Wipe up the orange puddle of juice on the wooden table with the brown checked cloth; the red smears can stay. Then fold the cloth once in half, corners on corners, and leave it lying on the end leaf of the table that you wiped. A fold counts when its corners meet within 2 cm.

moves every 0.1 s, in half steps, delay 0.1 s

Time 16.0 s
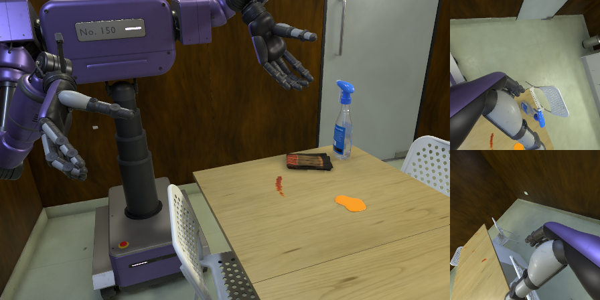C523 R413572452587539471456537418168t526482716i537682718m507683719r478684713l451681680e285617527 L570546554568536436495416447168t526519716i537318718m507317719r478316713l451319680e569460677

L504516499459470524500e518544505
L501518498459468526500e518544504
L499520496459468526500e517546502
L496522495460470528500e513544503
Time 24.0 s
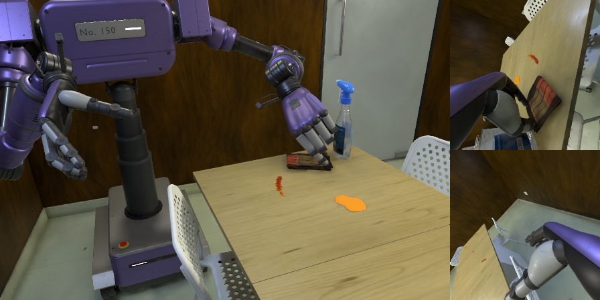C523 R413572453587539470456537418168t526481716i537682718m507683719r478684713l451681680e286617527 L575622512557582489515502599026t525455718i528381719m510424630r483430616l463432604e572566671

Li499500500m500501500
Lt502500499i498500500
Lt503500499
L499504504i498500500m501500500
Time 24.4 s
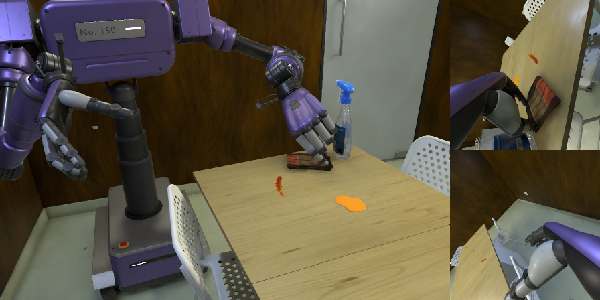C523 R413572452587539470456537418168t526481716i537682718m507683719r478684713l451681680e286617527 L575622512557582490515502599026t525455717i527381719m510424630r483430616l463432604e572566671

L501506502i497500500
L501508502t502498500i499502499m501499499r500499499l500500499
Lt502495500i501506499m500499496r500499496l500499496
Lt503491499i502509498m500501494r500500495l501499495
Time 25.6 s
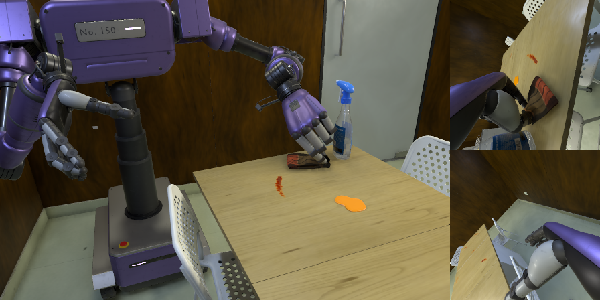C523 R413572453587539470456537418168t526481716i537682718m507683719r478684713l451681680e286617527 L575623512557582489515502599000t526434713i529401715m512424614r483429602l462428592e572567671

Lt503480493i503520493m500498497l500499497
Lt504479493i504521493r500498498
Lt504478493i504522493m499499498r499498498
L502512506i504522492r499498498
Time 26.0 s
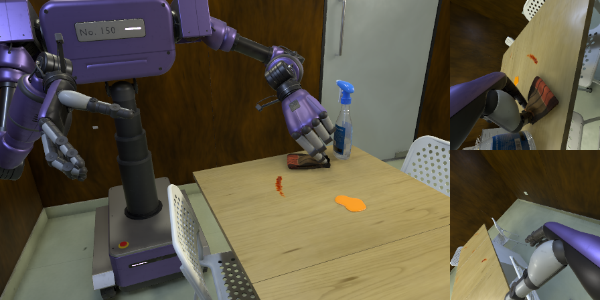C523 R413572453587539470456537418168t526481716i537682718m507683719r478684713l451681680e286617527 L575622512557582489515502599000t526434714i529402716m512422610r483427599l462427589e571567671

Lt503476492i503523491r499498499
Lt503476492i504524491
hold
hold
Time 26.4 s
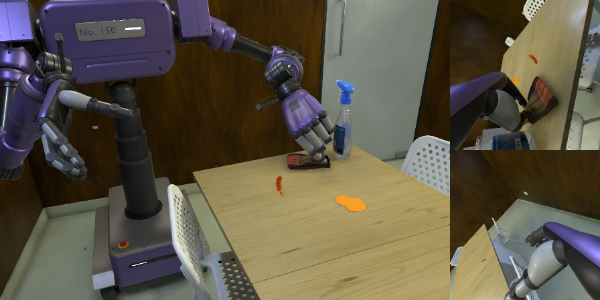C523 R413572453587539470456537418168t526481716i537682718m507683719r478684713l451681680e286617527 L575622512557582489516503599000t526432714i529402717m511421609r482425598l461427589e572567671

Lt504475491i504526490
L499500502500500500500
L501490502
L504478505502500501500t504474491
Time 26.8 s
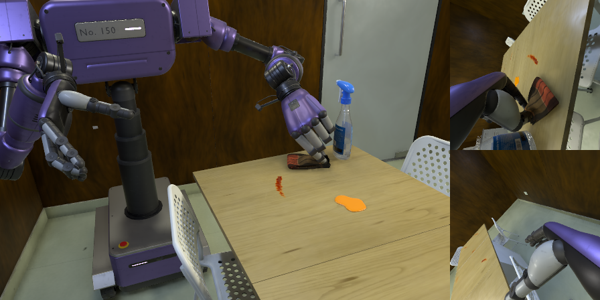C523 R413572452587539470456537418168t526481716i537682718m507683719r478684713l451681680e286617527 L575622512557582489516503599000t526432715i528402717m511422609r482425598l461427589e572567671

L500464506i505527490
L491454506
L481454507t503474490i505528489
L477456506t503472490i504529488
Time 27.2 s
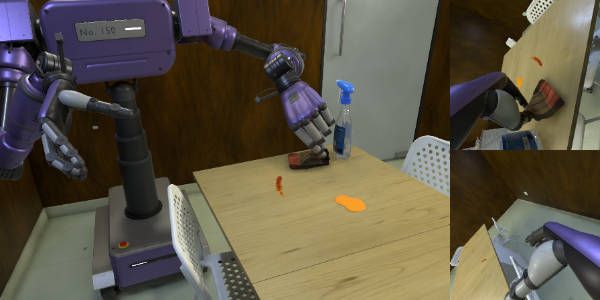C523 R413572452587539470456537418168t526481716i537682718m507683719r478684713l451681680e286617527 L573613512556582489516502599000t527432715i530403718m511422609r482425598l461427589e573563671

L481468505
L491486505
hold
hold
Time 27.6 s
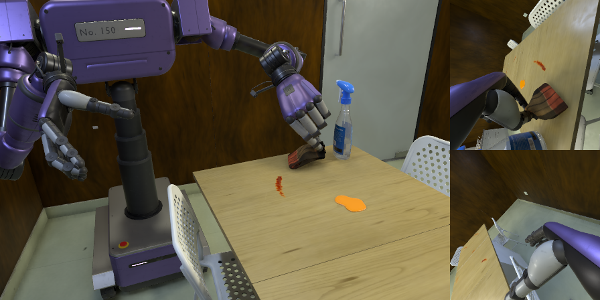C523 R413572452587539470456537418168t526481716i537682718m507683719r478684713l451681680e286617527 L570610513556582489516502599000t526432716i528402718m511422609r482425598l461427589e574563669

hold
L492460488
L486426471
L482414457
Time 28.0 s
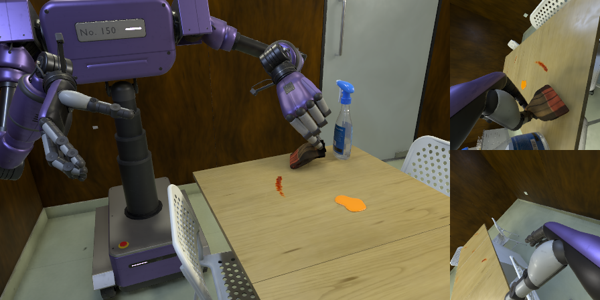C523 R414572453587539470456537418168t526481716i537682718m507683719r478684713l451681680e286617527 L570605511556582489516502599000t526432716i528402718m511422609r482425598l461427589e574563668

L485428446
L493450429500494500500
L497468414498488501500t503471489
L498480407496488499500
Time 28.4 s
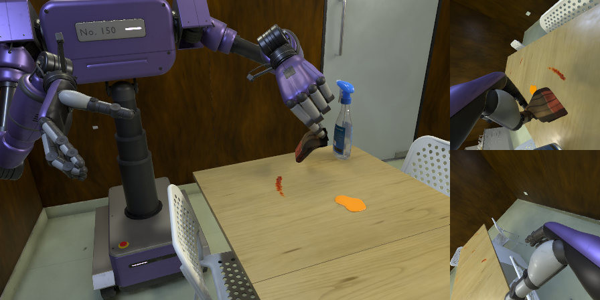C523 R413572453587539470455537419168t526481716i537682718m507683719r478684713l451681680e286617527 L567592497556583493512500599000t526432716i528402718m511422609r482425598l461427589e572568647

L504482408495490497500
L508486409495492497500
L510490408493492498500
L512494408493494498500
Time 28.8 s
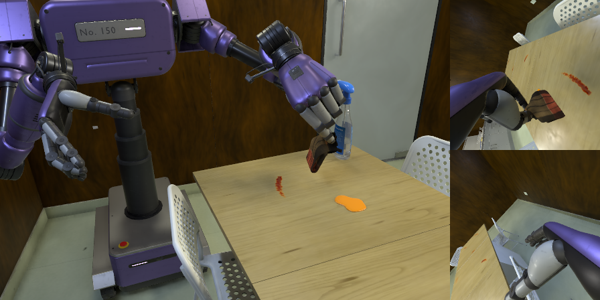C523 R413572452587539470455537419168t526481716i537682718m507683719r478684713l451681680e286617527 L569589477556583499503499600000t526432716i528402718m511422609r482425598l461427589e564573620

L517494410493494496500
L520494412491494496500
L518496414491496496500
L517498427491498496500
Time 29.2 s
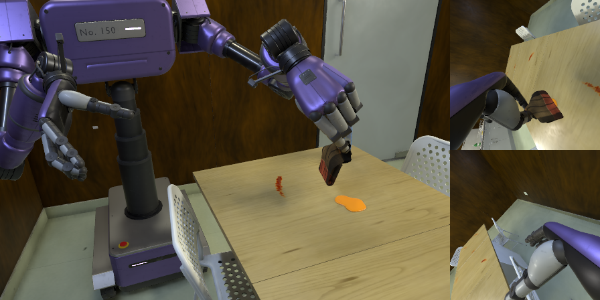C523 R413572452587539470455537419168t526481716i537682718m507683719r478684713l451681680e286617527 L572588457556583504496498600000t526432716i528402718m511422609r482425598l461427589e556571599

L516500444491498496500
L511500470
hold
hold
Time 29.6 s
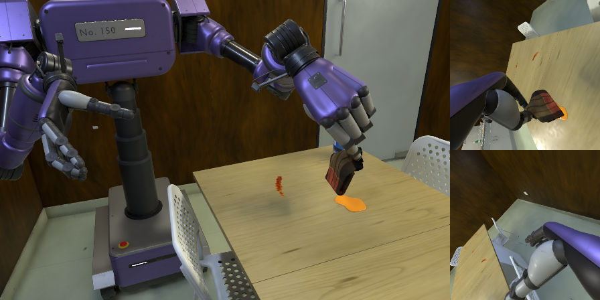C523 R413572452587539470455537419168t526481716i537682718m507683719r478684713l451681680e286617527 L575587446556583505494499600000t526432716i528402718m511422609r482425598l461427589e550568588

hold
hold
hold
hold
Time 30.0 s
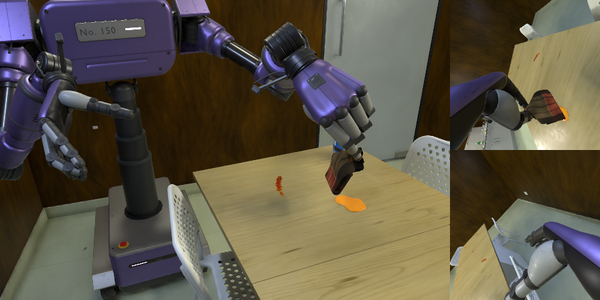C523 R413572452587539470456537418168t526481716i537682718m507683719r478684713l451681680e286617527 L575588447557582501495502600000t526432716i528402718m511422609r482425598l461427589e551570591

L501536504
L505574503e487526506
L518592504
L534580503
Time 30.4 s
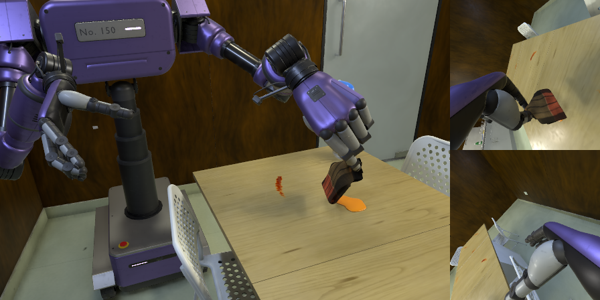C523 R413572452587539470456537418168t526481716i537682718m507683719r478684713l451681680e285617527 L576598447557582502495502600000t526432716i528402718m511421609r482425598l461427589e550573593

L545570506
L554564508
L552560507
L541554505
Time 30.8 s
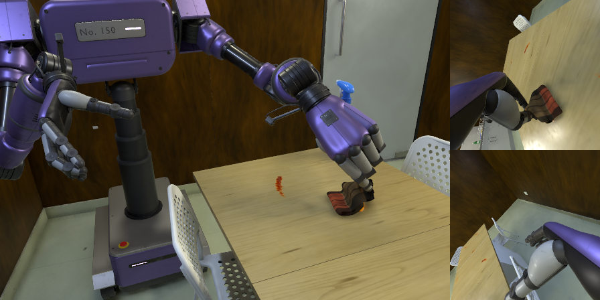C523 R413572452587539470455537418168t526481716i537682718m507683719r478684713l451681680e286617527 L588615447557582503494501600000t526432716i528402718m511421609r482425598l461427589e551578598

L528544505
L520532505
L514518505
hold
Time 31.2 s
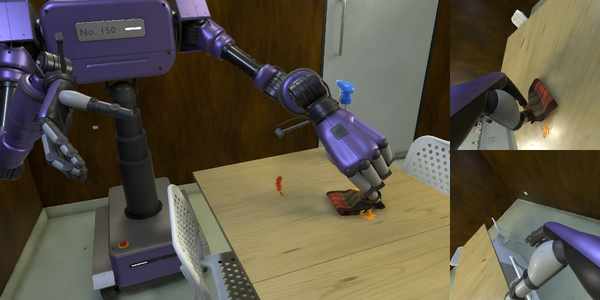C523 R413572452587539470456537418168t526481716i537682718m507683719r478684713l451681680e286617527 L592622447557582502495501600000t526432716i528402718m511421609r482425598l461427589e551579600

L504504505
L505504505
L507504504
hold
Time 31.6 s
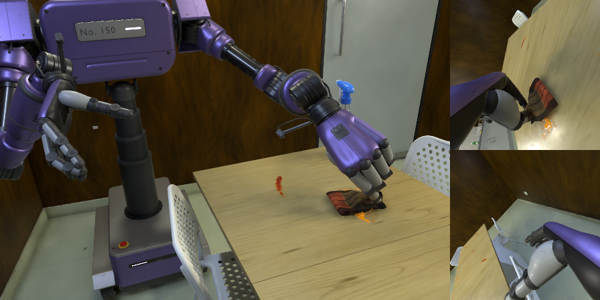C523 R413572452587539470456537418168t526481716i537682718m507683719r478684713l451681680e285617527 L593622448557582501495502600000t526432716i528402718m511421609r482425598l461427589e551580601

L505502503
L505502503
L507502504
hold
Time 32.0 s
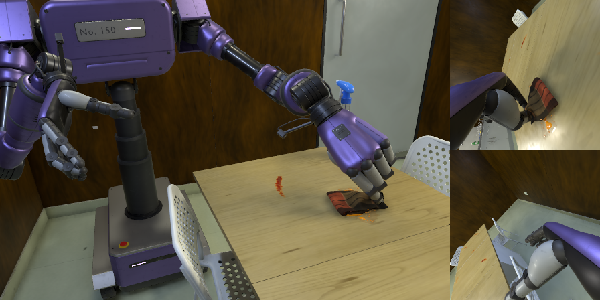C523 R413572452587539470456537418168t526481716i537682718m507683719r478684713l451681680e285617527 L594622447557582501495502600000t526432716i528402718m511421609r482425598l461427589e551580601

L505502503
L505504503
L505502503
L505502503
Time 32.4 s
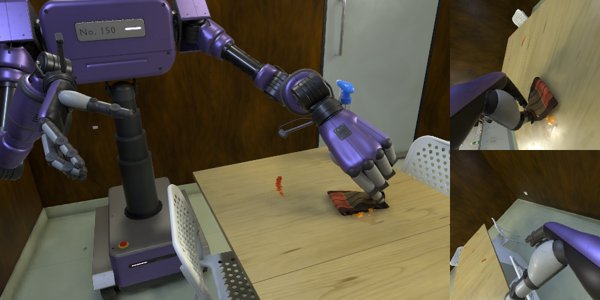C523 R413572452587539470456537418168t526481716i537682718m507683719r478684713l451681680e286617527 L594622448557582501495502600000t526432716i528402718m511421609r482425598l461427589e551579601

L505502503
L505502503
L505502505
hold
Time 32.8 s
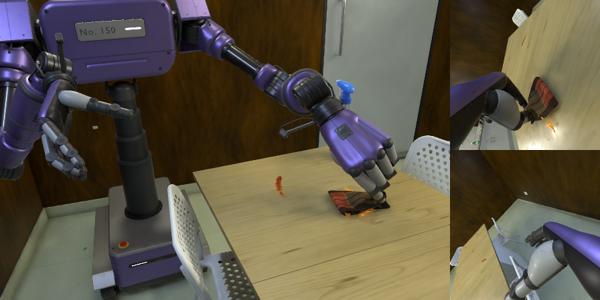C523 R413572452587539470456537418168t526481716i537682718m507683719r478684713l451681680e286617527 L595622448557582501495502600000t526432716i528402718m511421609r482425598l461427589e552579601

L505504503
L505504503
hold
L505502505
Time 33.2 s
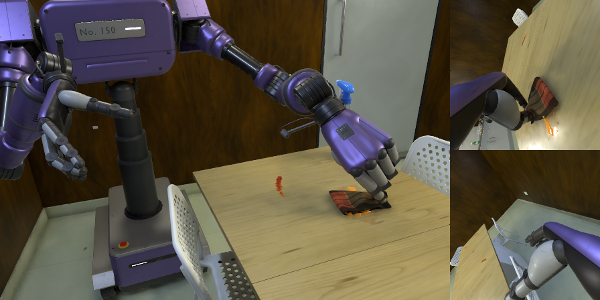C523 R413572452587539470456537418168t526481716i537682718m507683719r478684713l451681680e286617527 L596622448557582501495502600000t526432716i528402718m511421609r482425598l461427589e552579601

hold
L505504503
L505504503
hold
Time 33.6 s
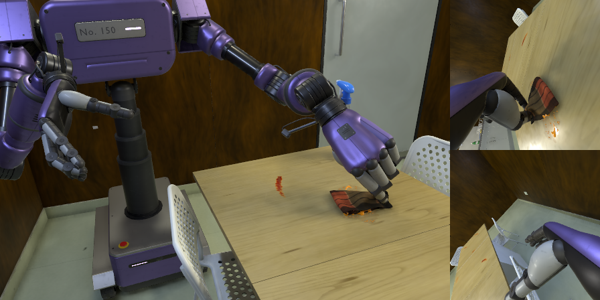C523 R413572453587539470456537418168t526481716i537682718m507683719r478684713l451681680e286617527 L597622448557582501495502600000t526432716i528402718m511421609r482425598l461427589e552579601

L505502505
L501496504
L489460505
L471420502
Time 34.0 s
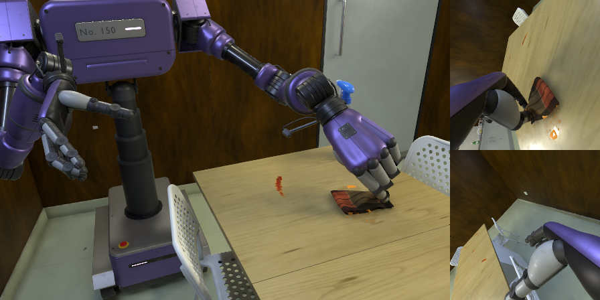C523 R413572452587539470456537418168t526481716i537682718m507683719r478684713l451681680e286617527 L597621448557582501495502600000t526432716i528402718m511421609r482425598l461427589e552579602

L451398495e493468452
L436404484
L425424477
L416434473
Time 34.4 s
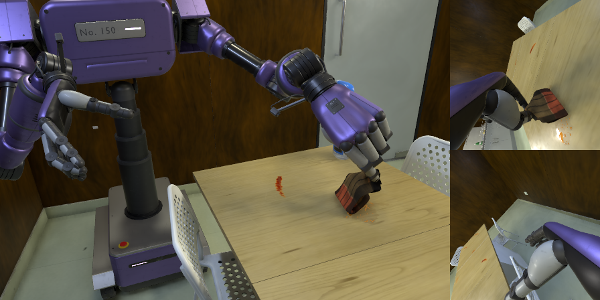C523 R413572453587539470456537418168t526481716i537682718m507683719r478684713l451681680e286617527 L586602446557582500495504600000t526432716i528402718m511421609r482425598l461427589e553574598

L407442471
L402452467
L397468466
L402478467
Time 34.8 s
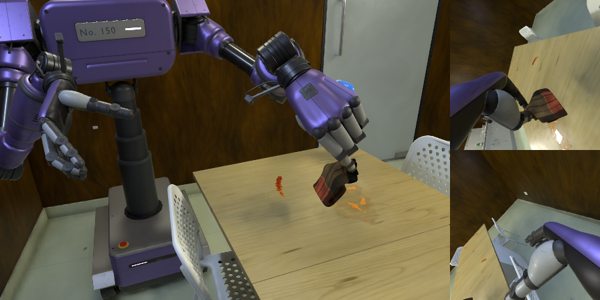C523 R413572453587539470455537418168t526481716i537682718m507683719r478684713l451681680e286617527 L567592439557582501495503600000t526432716i528402718m511421609r482425598l461427589e547572586

L437484480
hold
hold
L505500503
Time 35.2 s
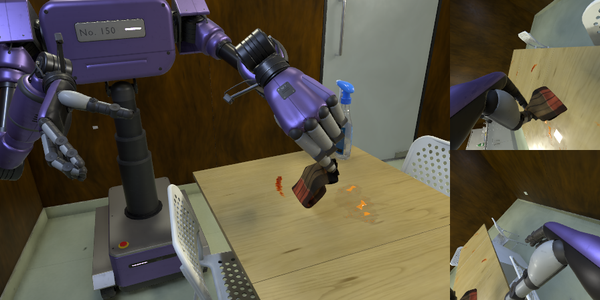C523 R413572453587539470456537418168t526481716i537682718m507683719r478684713l451681680e286617527 L556589436558582502494502600000t526432716i528402718m511421609r482425598l461427589e540571578

hold
hold
L499496502
hold
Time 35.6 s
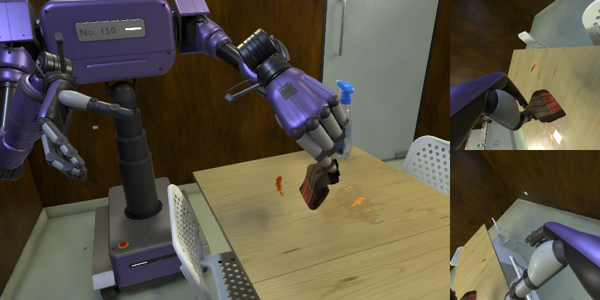C523 R413572452587539470456537418168t526481716i537682718m507683719r478684713l451681680e286617527 L556590436557582501495502600000t526432716i528402718m511421609r482425598l461427589e540571578

hold
hold
hold
hold
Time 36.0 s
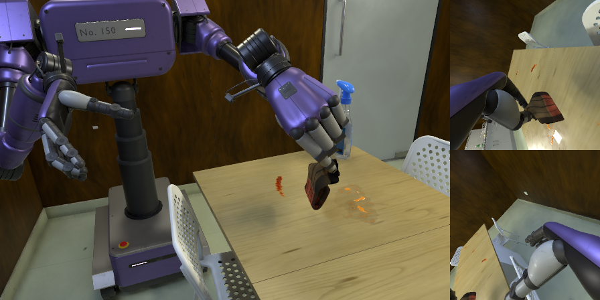C523 R413572452587539470456537418168t526481716i537682718m507683719r478684713l451681680e286617527 L556590435557582501495502600000t526432716i528402718m511421609r482425598l461427589e540571578

hold
hold
hold
hold
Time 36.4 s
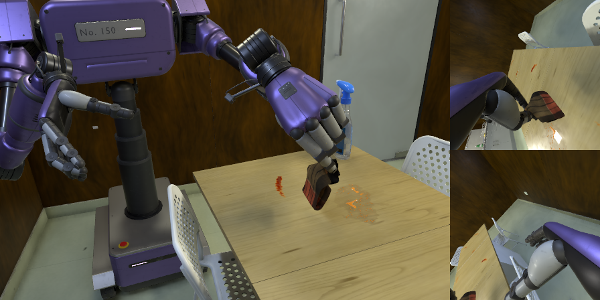C523 R413572452587539470456537418168t526481716i537682718m507683719r478684713l451681680e286617527 L556590435557582501495502600000t526432716i528402718m511421609r482425598l461427589e540571578

hold
hold
hold
hold
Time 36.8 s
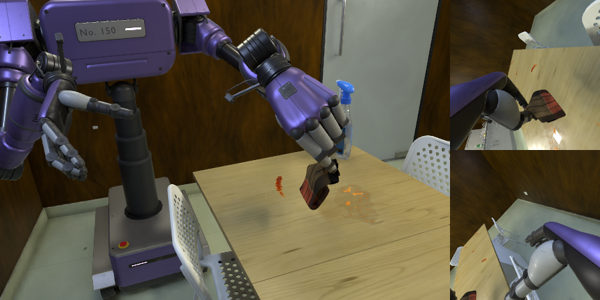C523 R413572452587539470456537418168t526481716i537682718m507683719r478684713l451681680e286617527 L556590435557582501495502600000t526432716i528402718m511421609r482425598l461427589e540571578

hold
hold
hold
hold
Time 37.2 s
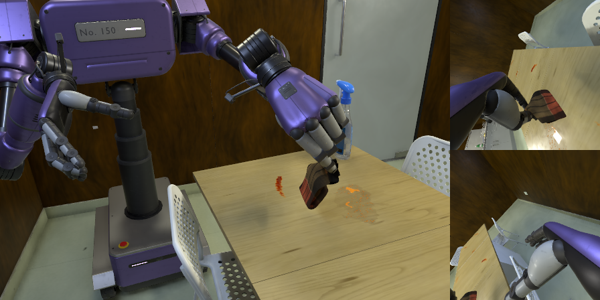C523 R413572452587539470456537418168t526481716i537682718m507683719r478684713l451681680e286617527 L556590435557582501495502600000t526432716i528402718m511421609r482425598l461427589e540571578

hold
hold
hold
hold
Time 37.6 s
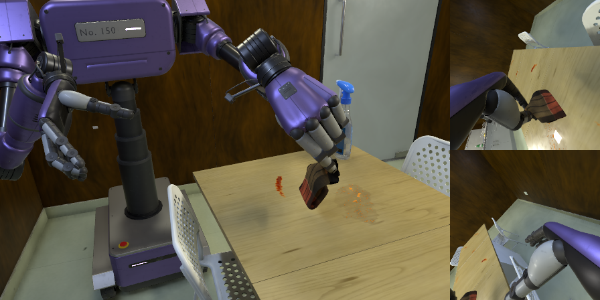C523 R413572452587539470456537418168t526481716i537682718m507683719r478684713l451681680e286617527 L556590435557582501495502600000t526432716i528402718m511421609r482425598l461427589e540571578

hold
hold
hold
hold
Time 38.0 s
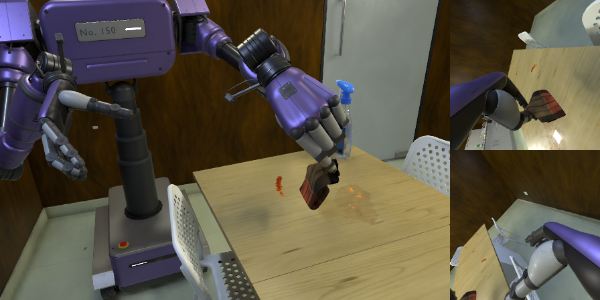C523 R413572452587539470456537418168t526481716i537682718m507683719r478684713l451681680e286617527 L556590435557582501495502600000t526432716i528402718m511421609r482425598l461427589e540571578

hold
hold
hold
hold
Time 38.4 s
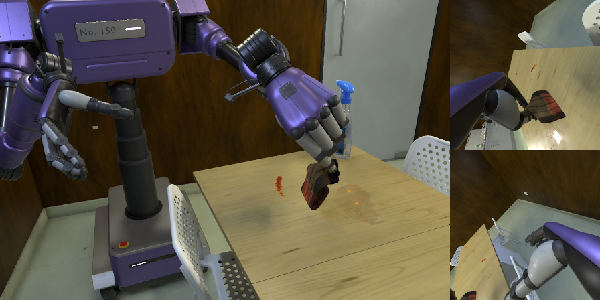C523 R413572452587539470456537418168t526481716i537682718m507683719r478684713l451681680e286617527 L556590435557582501495502600000t526432716i528402718m511421609r482425598l461427589e540571578

hold
hold
hold
hold
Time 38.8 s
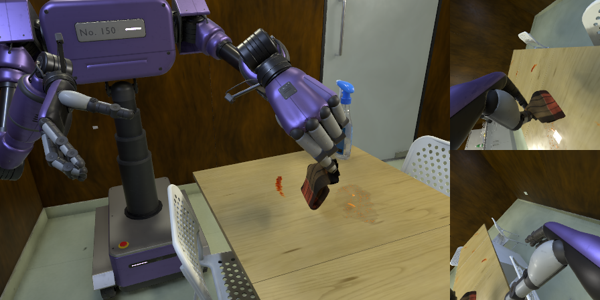C523 R413572452587539470456537418168t526481716i537682718m507683719r478684713l451681680e286617527 L556590435557582501495502600000t526432716i528402718m511421609r482425598l461427589e540571578

hold
hold
hold
hold
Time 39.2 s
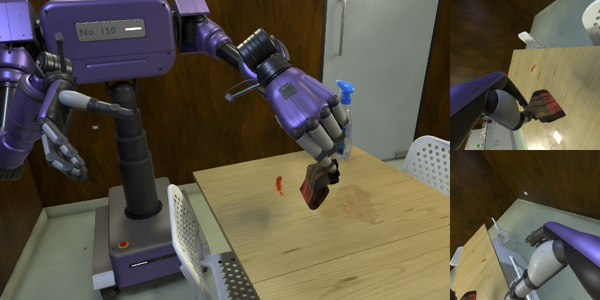C523 R413572452587539470456537418168t526481716i537682718m507683719r478684713l451681680e286617527 L556590435557582501495502600000t526432716i528402718m511421609r482425598l461427589e540571578

hold
hold
hold
hold
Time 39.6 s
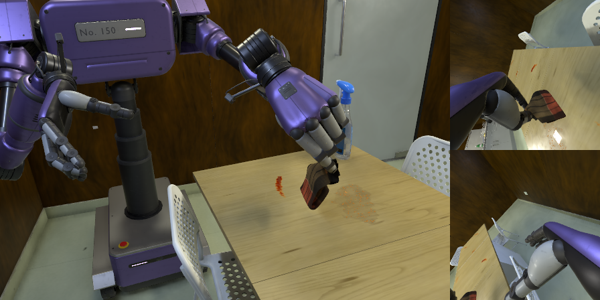C523 R413572452587539470456537418168t526481716i537682718m507683719r478684713l451681680e286617527 L556590435557582501495502600000t526432716i528402718m511421609r482425598l461427589e540571578

hold
L529514498
L557532497e505496503
L572548499
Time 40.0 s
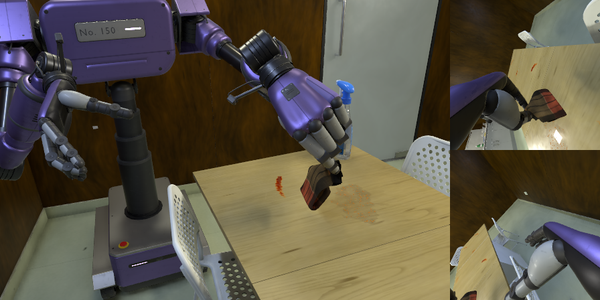C523 R413572453587539470456537418168t526481716i537682718m507683719r478684713l451681680e286617527 L560591435558582502495502600000t526432716i528402718m511421609r482425598l461427589e541571579

L568548500
L559550503
L555556506
L552564507
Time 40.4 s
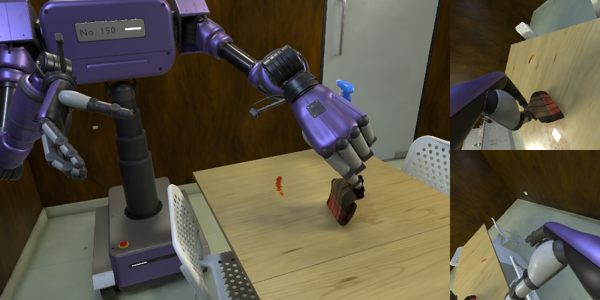C523 R413572452587539470456537418168t526481716i537682718m507683719r478684713l451681680e286617527 L574603435557582503494500600000t526432716i528402718m511421609r482425598l461427589e544572582

L547562506
L539556506
L533548506
L524538506
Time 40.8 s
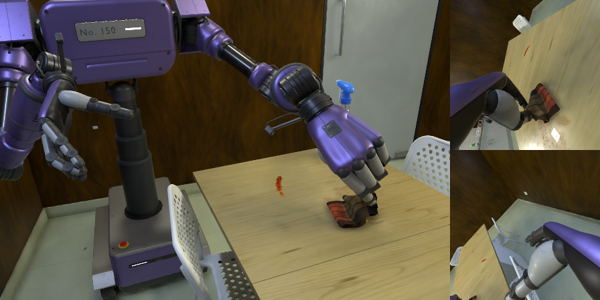C523 R413572453587539470456537418168t526481716i537682718m507683719r478684713l451681680e286617527 L584617435557582503494501600000t526432716i528402718m511421609r482425598l461427589e545576587

L518530505
L518518504
L520506505
L519498503
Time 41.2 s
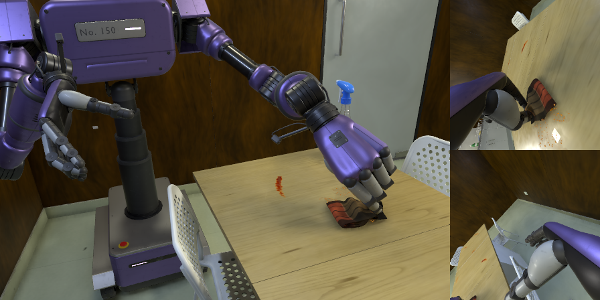C523 R413572452587539470456537418168t526481716i537682718m507683719r478684713l451681680e286617527 L588622435557582502495502600000t526432716i528402718m511421609r482425598l461427589e545577589

L519498503
L519498503
L520498505
L520498505
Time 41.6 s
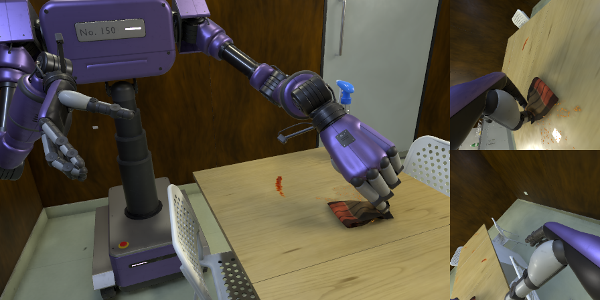C523 R413572452587539470456537418168t526481716i537682718m507683719r478684713l451681680e286617527 L592621436557582502495502600000t526432716i528402718m511421609r482425598l461427589e546576589

L519498503
L519498503
L519498503
L522500504
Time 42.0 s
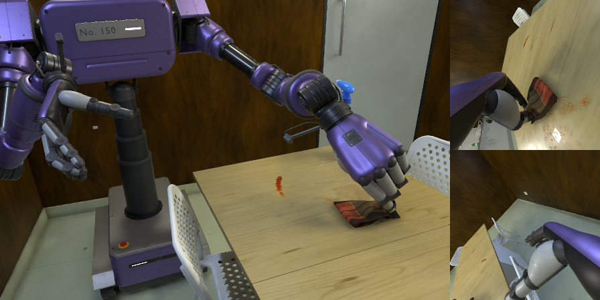C523 R413572452587539470456537418168t526481716i537682718m507683719r478684713l451681680e286617527 L597621436557582502495502600000t526432716i528402718m511421609r482425598l461427589e547575589

L522500504
L519498503
L519498503
L520498505
